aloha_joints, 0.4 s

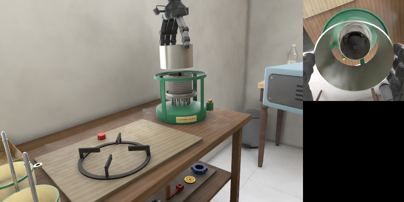R joints -13 27 -8 94 4 59 7, 733 87 347, -1 0 -100, 100 -6 -1, 147, tips 0 -85 177, 30 80 179, 0 85 178, -30 80 179. Torso joints 542. Camera -122 626 358, 88 -41 -26, -44 -90 -6
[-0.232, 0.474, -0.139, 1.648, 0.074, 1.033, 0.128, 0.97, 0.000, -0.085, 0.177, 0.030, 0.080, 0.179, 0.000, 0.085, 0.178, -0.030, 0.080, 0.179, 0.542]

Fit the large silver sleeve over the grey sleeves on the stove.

[-0.209, 0.485, -0.143, 1.654, 0.079, 1.009, 0.108, 0.87, 0.000, -0.076, 0.179, 0.030, 0.077, 0.181, 0.000, 0.073, 0.181, -0.030, 0.077, 0.181, 0.542]
